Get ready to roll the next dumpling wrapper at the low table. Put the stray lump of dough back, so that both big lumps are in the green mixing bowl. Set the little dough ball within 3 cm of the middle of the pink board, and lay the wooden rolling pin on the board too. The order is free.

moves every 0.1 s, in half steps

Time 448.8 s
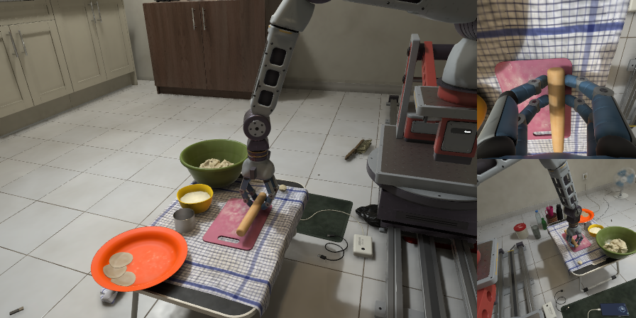C526 R506646475500600500593500463021t519482646i518519646m482519646r482482646e543497474

R498526498t500512496i500483494m500482493r500519493
R500514500t500504499i500494498m500494498r500507498
Rt500499500i500501500m500501500r500499500
hold
Rt500499500
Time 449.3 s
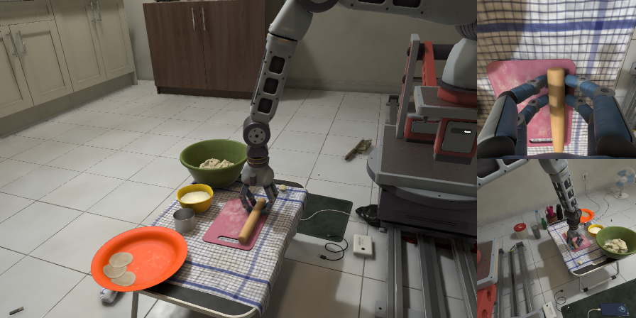C526 R506650475500600500594500465025t519480646i518521646m482521646r482480647e542500474

Ri500501500m500500499r500499500
Rt500498500i500502500m500502500r500497500
Rt500493500i500507500m500507500r500492500
Rr500493500
Rr500496500
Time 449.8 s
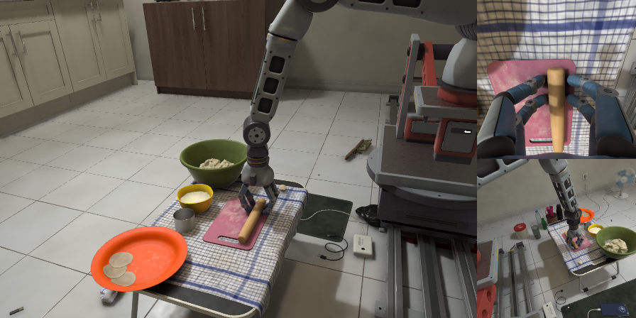C526 R506649475500600500594500465037t519473647i518526646m482526646r482473647e542500474

hold
hold
hold
hold
hold
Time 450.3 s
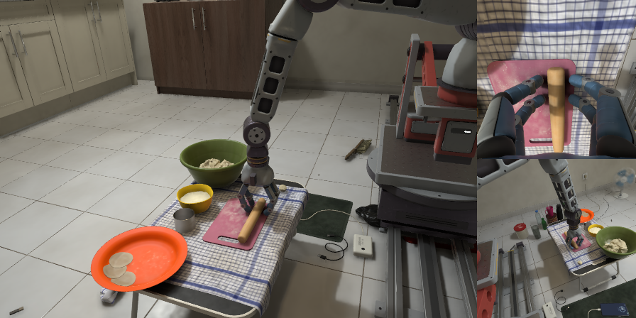C526 R506649475500600500594500465040t519472646i518528646m482528646r482472647e542500474

hold
hold
hold
R500474500
R501450504t500498500i500502500m500502500r500498500
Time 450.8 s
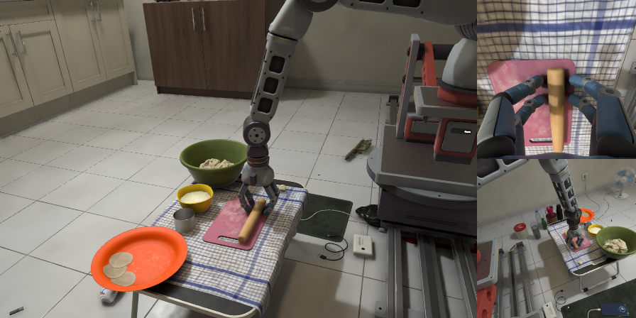C526 R506648475500600500594500465040t519472646i518528646m482528646r482472647e542498474

R513438522500510500500r500497500
R532448546500520500500t500498500r500498500
R546468568500528500500
R553488577500532500500
R556498582500536498500
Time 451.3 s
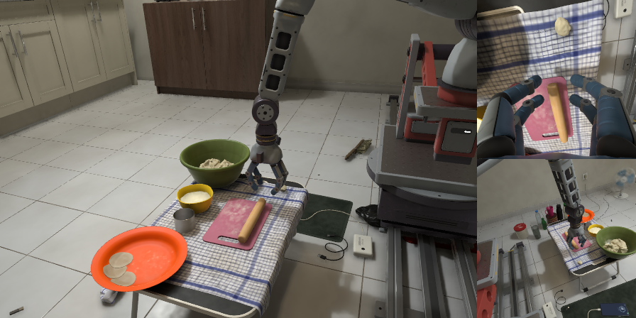C526 R514637488500600500586500448044t519470647i518530646m482530646r482470647e546486483

R553498579500534498500
R544500564500528498500
R533500544500520500500
R517500524
hold
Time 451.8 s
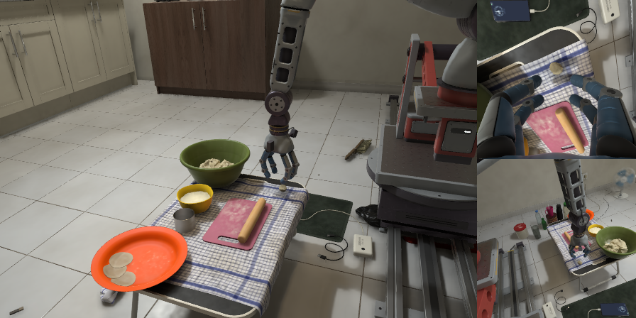C526 R524637502500600500573500431044t519470647i518530646m482530646r482470647e549484495

hold
hold
hold
hold
hold
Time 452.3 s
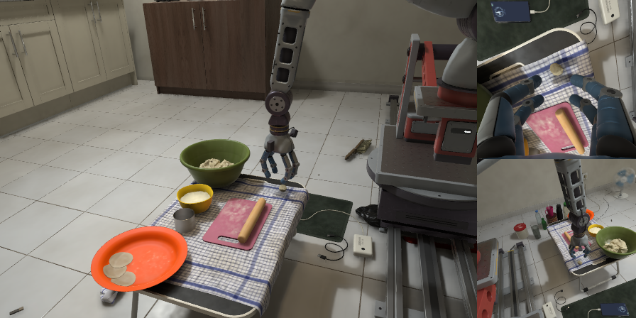C526 R524637502500600500573500431044t519470647i518530646m482530646r482470647e549484495

hold
hold
hold
hold
hold
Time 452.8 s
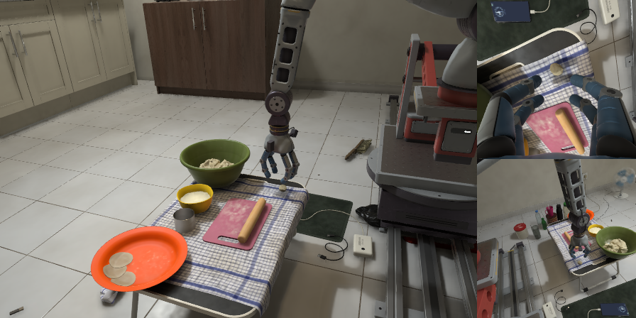C526 R524637502500600500573500431044t519470647i518530646m482530646r482470647e549484495

hold
R500522500
R502544500
R504554501
R502548500502502500500
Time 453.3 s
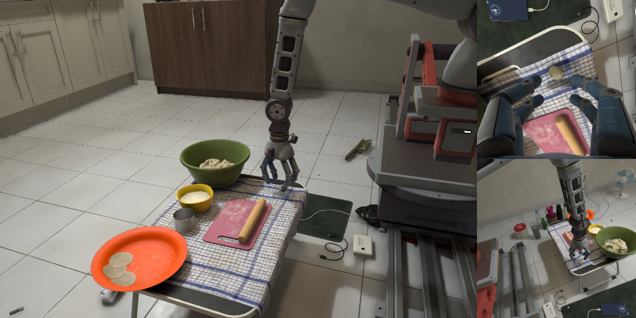C526 R525644502500600500573500431044t519470647i518530646m482530646r482470647e547490496

R500540500
R500532498500500500500
R500518500
hold
hold
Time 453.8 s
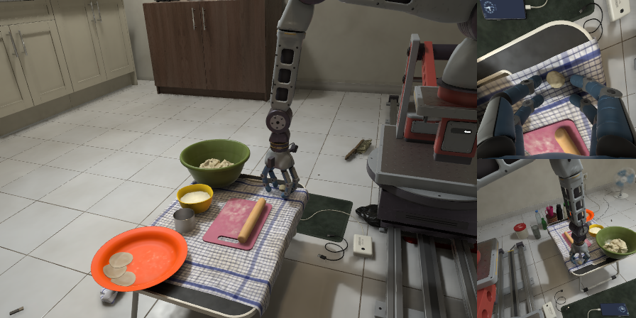C526 R525651502500600500572500431044t519470647i518530646m482530646r482470647e546497496

Rt500502500i500499500m500499500r500502500
Rt500505500i500496500m500495500r500505500
Rt500508500i500492500m500492500r500505500
Rt500505500i500494500m500496500r500505500
Rt500505500m500496500r500505500
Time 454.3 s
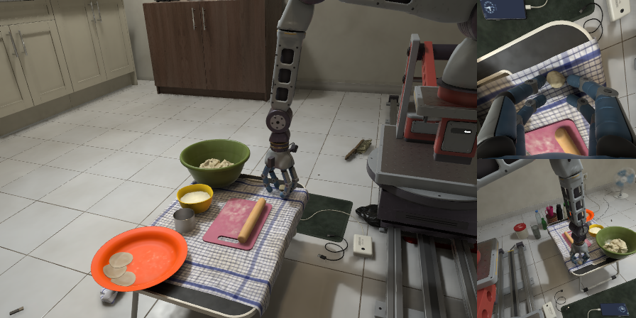C526 R525651502500600500572500431031t519477646i518524646m482524646r482475647e546497496

Rt500504500i500496500m500496500r500505500
Rt500503499i500496499m500496499r500504498
Rt500501500i500500501m500500501r500501500
Rm500501500
Rt500502499i500497499m500497499r500503499
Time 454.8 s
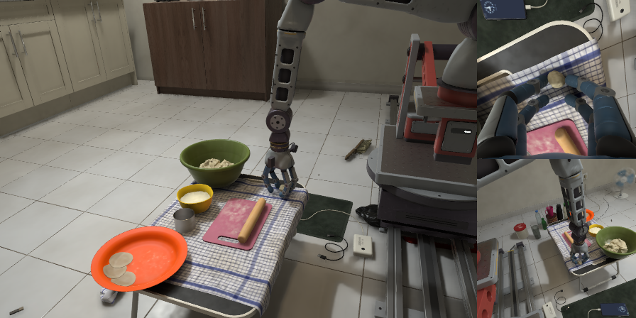C526 R525651502500600500572500431026t519480646i518522646m482521646r482480646e546497496

R500496500m500496499
R500478500r500504499
R498458500
R498446500t500501500i500498500
R500448500
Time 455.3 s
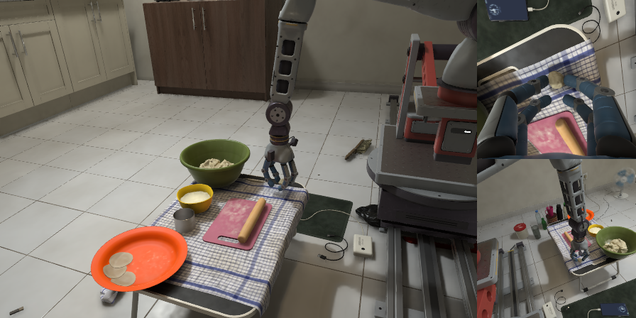C526 R524644502500600500572500431021t519482645i518519645m482518646r482484645e547490496

R502468500
R500488500t500502500m500499500
hold
Ri500498500r500501500
Rm500499500
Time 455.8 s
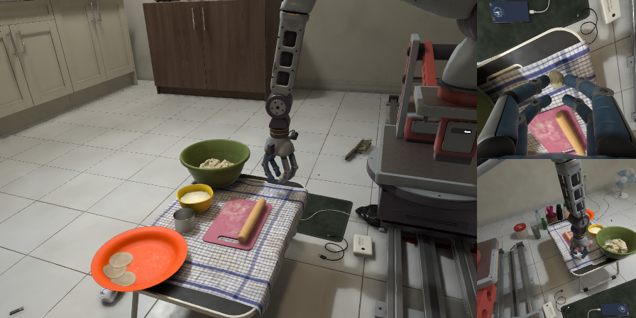C526 R525640502500600500572500431020t519483646i518518646m482517645r482484645e549486495

Ri500499500
Rm500501501r500499501
hold
hold
Rt500500501i500501500
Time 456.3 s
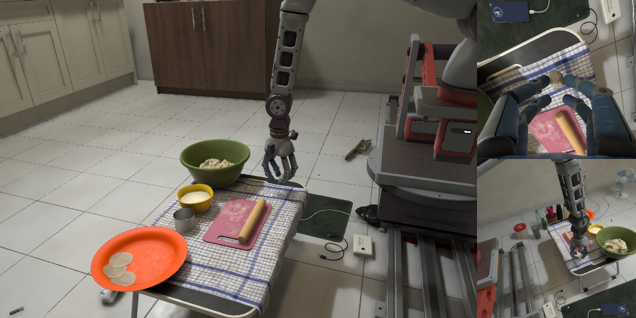C526 R525640502500600500572500431019t519483646i518518646m482518646r482483646e549486495

hold
hold
Rt500501500i500499500
hold
hold
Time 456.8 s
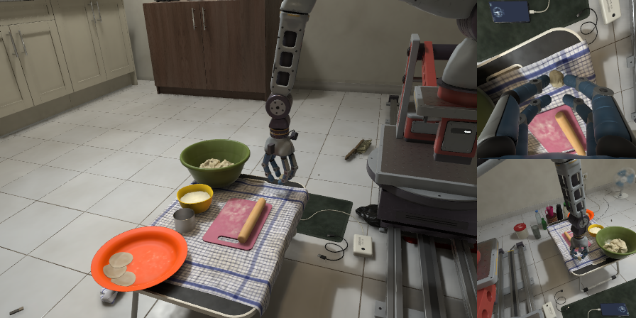C526 R525640502500600500572500431020t519483647i518519646m482518646r482483646e549486495

R487494488500506500500
R470484470500514500500
R446476449500522500500
R432474433500528500500
R423478424500534500500
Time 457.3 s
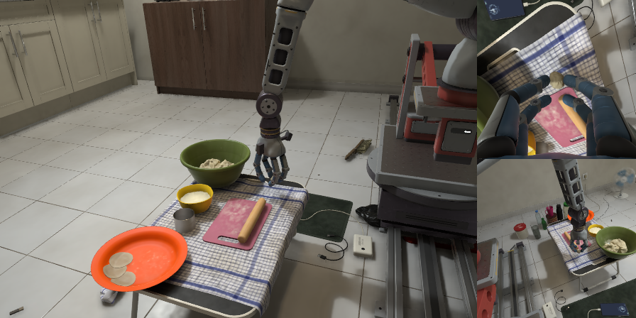C526 R515635493500600500562500421019t519483647i518518646m482518646r482483646e547484487

R419486421500536500500
R419498421500536500500
R419508421500534500500
R421522424500534500500
R423536426500532500500
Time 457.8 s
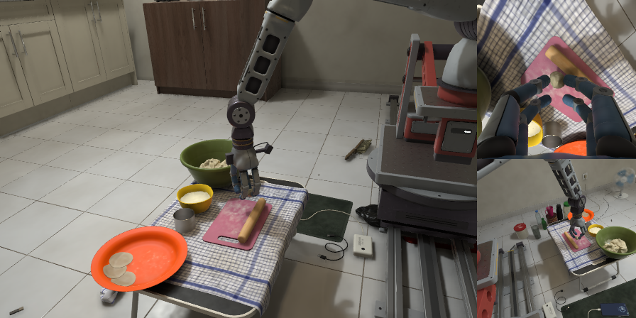C526 R494635473501600500534500406019t519483647i518518646m482518646r482483646e544493472

R439550440500526500500
R461560461500518502500
R482558484
R493542493
R498522500
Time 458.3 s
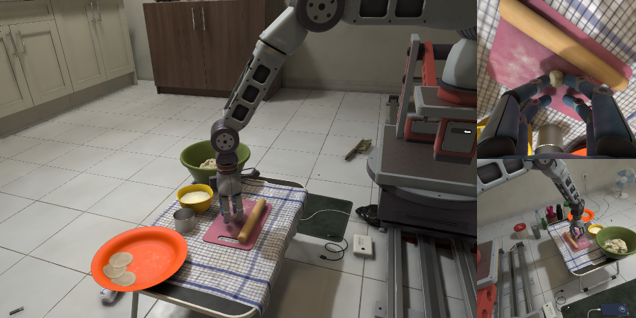C526 R485648464501600500521500402019t519483647i518518646m482518646r482483646e541510466

hold
hold
hold
hold
hold
Rt500496500i500503500m500503500r500496500
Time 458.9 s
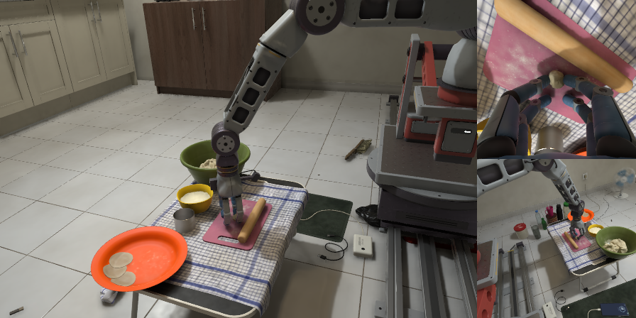C526 R485649464500600500521500402019t519483647i518518646m482518646r482483646e541511466

Rt500492500i500507500m500508500r500492500
Rt500490500i500508500m500509500r500490500
hold
Rt500497500
hold
hold
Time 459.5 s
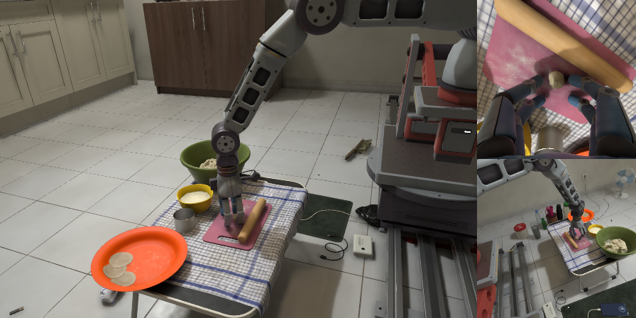C526 R485649464500600500521500402038t519473647i518527646m482527646r482473646e541511466

R500494500
R500474500
R500452500t500497500i500503500m500503500r500497500
R498430500t500494500i500507500m500507500r500494500
R500418500t500491500i500510500m500509500r500491500
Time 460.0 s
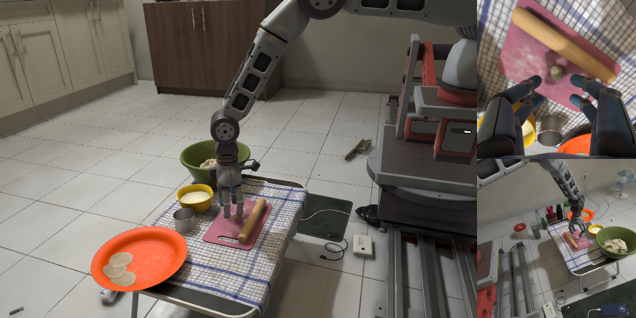C526 R485639464500600500521500402047t519468647i518531646m482531647r482469646e542503466

R498408500t500490500i500511500m500511500r500489500
R500408500498502498500t500490500i500510500m500510500r500490500
R500408500r500493500
R500416500
R500434500
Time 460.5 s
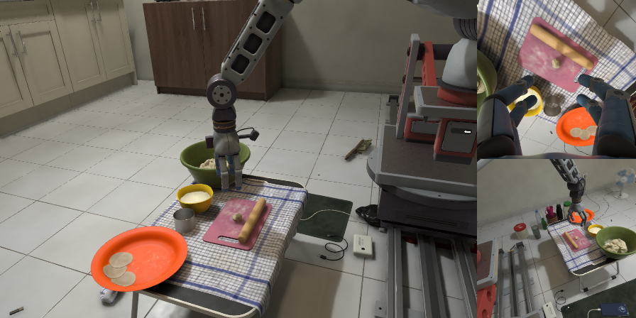C526 R485616464500600499520499402069t519457647i518542646m482542647r482458646e547484466

R500458500
R500480500
hold
hold
hold
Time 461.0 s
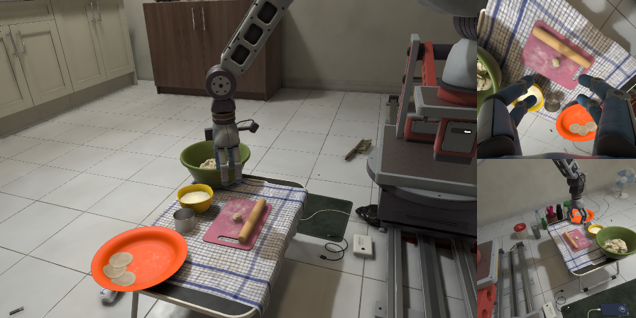C526 R485612464501600500521499402069t519457647i518542646m482542647r482457646e548480466

hold
hold
hold
hold
hold
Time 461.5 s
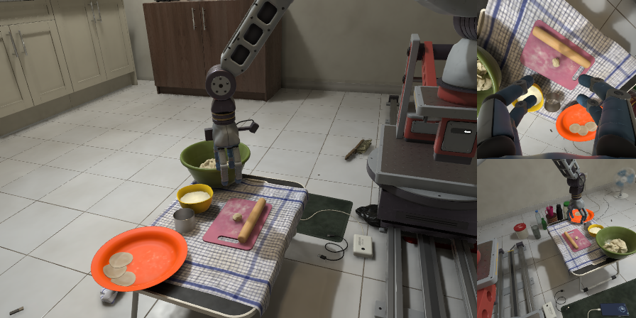C526 R485612464501600500521499402069t519457647i518542646m482542647r482457646e548480466

done
